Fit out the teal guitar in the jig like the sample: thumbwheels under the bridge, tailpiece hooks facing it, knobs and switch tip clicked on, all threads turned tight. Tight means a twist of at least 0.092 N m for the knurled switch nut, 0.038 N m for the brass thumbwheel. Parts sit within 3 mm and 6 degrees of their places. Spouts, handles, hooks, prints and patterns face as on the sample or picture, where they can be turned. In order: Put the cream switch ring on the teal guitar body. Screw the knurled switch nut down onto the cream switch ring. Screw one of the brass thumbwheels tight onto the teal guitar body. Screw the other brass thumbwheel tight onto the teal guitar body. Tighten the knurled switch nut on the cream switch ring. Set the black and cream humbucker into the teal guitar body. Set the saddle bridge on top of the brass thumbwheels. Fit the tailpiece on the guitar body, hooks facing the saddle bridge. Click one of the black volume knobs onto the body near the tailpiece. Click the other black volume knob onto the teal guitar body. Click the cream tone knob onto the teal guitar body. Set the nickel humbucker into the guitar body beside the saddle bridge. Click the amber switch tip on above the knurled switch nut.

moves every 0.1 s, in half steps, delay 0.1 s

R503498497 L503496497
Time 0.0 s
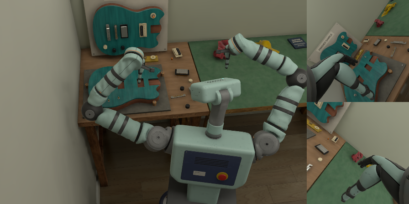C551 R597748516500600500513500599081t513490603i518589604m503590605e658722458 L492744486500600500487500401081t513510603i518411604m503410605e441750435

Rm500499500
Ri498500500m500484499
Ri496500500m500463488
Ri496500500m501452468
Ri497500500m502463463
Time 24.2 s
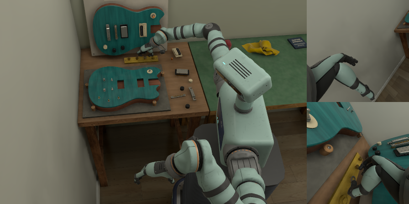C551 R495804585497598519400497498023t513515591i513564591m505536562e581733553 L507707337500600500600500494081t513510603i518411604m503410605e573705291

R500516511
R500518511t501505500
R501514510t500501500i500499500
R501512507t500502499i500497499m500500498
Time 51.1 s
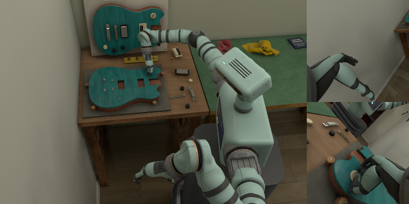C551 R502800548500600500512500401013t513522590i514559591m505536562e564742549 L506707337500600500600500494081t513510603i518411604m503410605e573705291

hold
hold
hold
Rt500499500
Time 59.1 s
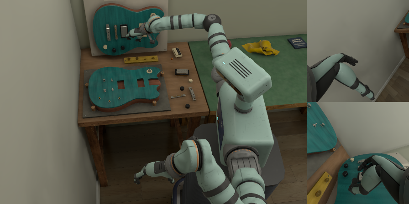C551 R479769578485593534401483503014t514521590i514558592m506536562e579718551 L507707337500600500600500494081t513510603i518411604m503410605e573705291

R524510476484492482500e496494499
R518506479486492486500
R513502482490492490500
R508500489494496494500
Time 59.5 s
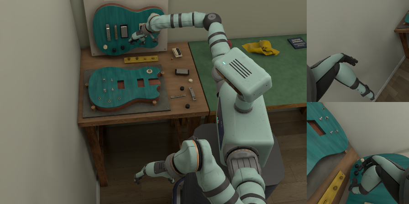C551 R484772573496597523400496498014t514521590i514558592m506536562e579717550 L506707337500600500600500494081t513510603i518411604m503410605e573705291

R506498494497498497500
hold
R501496499
hold
R501498499i500499500
R501518499
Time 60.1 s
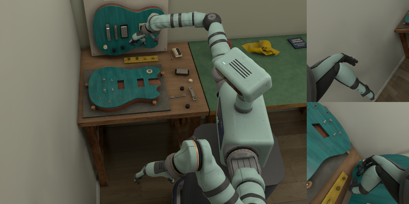C551 R484772572497598521400498496014t514521590i514558592m506536562e579717550 L506707337500600500600500494081t513510603i518411604m503410605e573705291

R501544501
R500564511
R499578524
R496582535
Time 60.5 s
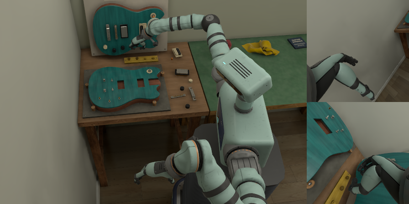C551 R484781573498598521400498496014t514521590i514558592m506536562e577719550 L507707337500600500600500494081t513510603i518411604m503410605e573705291

R497580542
R497570540
R497556531501502501500
R499530518e480522497
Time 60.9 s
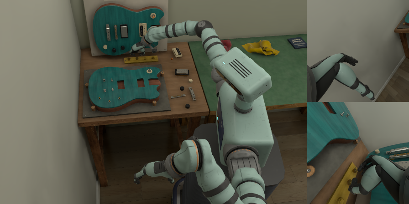C551 R483800581498598520400498496014t514521590i514557592m506536562e570729551 L506707337500600500600500494081t513510603i518411604m503410605e573705291

R503508506
hold
hold
hold
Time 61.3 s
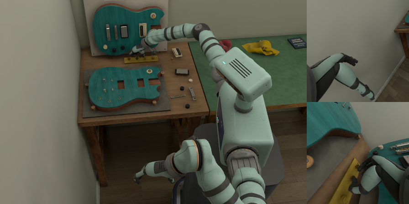C551 R483804584497598521400498497014t514521590i514557592m506536562e568732550 L507707337500600500600500494081t513510603i518411604m503410605e573705291

hold
R500496500
R499494499
hold
R501496499
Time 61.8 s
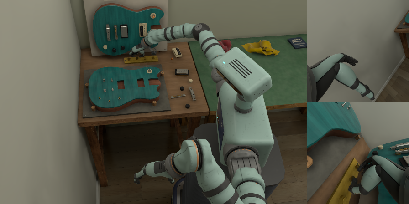C551 R482804584497598521400498497014t514521590i514557592m506536562e568732550 L506707337500600500600500494081t513510603i518411604m503410605e573705291

hold
hold
R503508506
R501518510
R500518511
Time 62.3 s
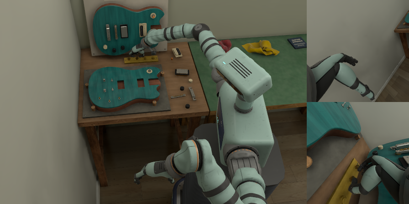C551 R482805584497598521400498497014t514521590i514557592m506536562e568733550 L507707337500600500600500494081t513510603i518411604m503410605e573705291

R503516511
R501512510
R501510507
hold
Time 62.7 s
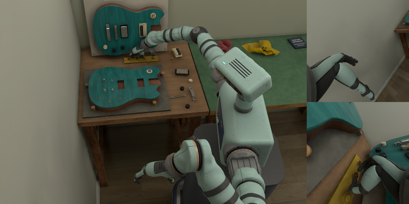C551 R482809587497598521400498497014t514521590i514557592m506536562e566737550 L506707337500600500600500494081t513510603i518411604m503410605e573705291

hold
hold
Rt500504500i500495500
hold
Rt500504500i500495500
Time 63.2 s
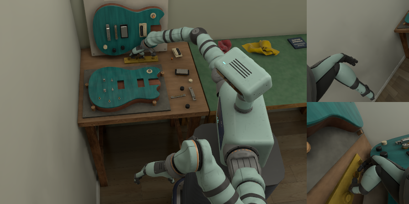C551 R482810588497598521400498497011t514522590i514555592m506536562e565738550 L507707337500600500600500494081t513510603i518411604m503410605e573705291

Rt501503500i501495500
Rt500502500i500495500
R501498499t500498500i500499499
Rt500500499i501498498
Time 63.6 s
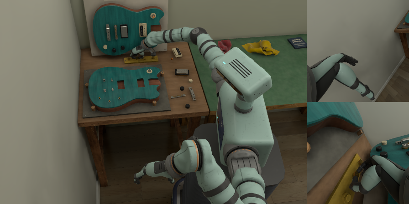C551 R482810588497598521400498497006t515525590i515551592m506536562e565738550 L506707337500600500600500494081t513510603i518411604m503410605e573705291

Rt500503498i501496497m500500498
Rt500505498i501495497m500500497
hold
Rt501505499i501494498m500500497
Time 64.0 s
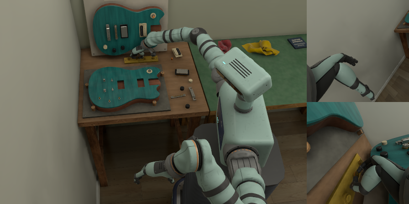C551 R482810588497598521400498497005t514525589i515550591m506536560e565738550 L506707337500600500600500494081t513510603i518411604m503410605e573705291

Rm500500497
hold
R504496499m500500497
hold
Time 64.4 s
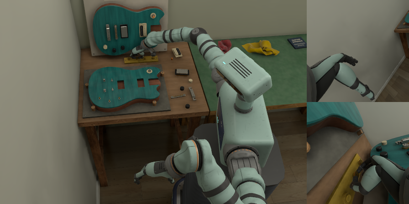C551 R482810588497598521400498497005t515526590i515550591m506536557e565738550 L506707337500600500600500494081t513510603i518411604m503410605e573705291

hold
R504490499m500500498
R504484499
R503480497
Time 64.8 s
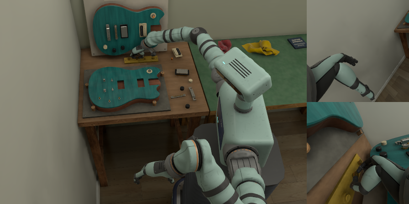C551 R482809588497598521400498497004t515526590i515550592m506536554e566737550 L506707337500600500600500494081t513510603i518411604m503410605e573705291

R504476493
R504466482t500505498i501492496m500501499
R504458470
R506442460
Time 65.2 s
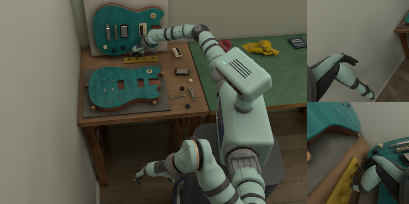C551 R483804585497598521400498497004t515526590i515550592m506537553e568733550 L507707337500600500600500494081t513510603i518411604m503410605e573705291

R507428453
R504420445
R496420436499502499500
R479440428496512499500
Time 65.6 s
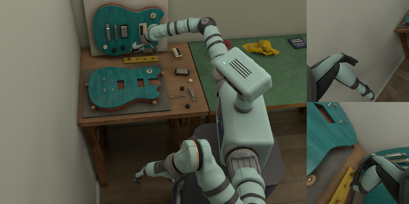C551 R483789574497598521400498497004t515527590i515550592m506537553e574723551 L507707337500600500600500494081t513510603i518411604m503410605e573705291

R457462424494524500500
R442480419494532500500
R435492418494534500500e428508482
R433496419496534501500e422510476
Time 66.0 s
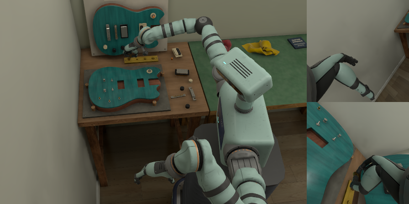C551 R473782557502598518401499516004t515527590i515550592m506537553e569721549 L506707337500600500600500494081t513510603i518411604m503410605e573705291

R433496419496534501500
R436496419494534503500
R438500421496534501500
R445518431496530501500
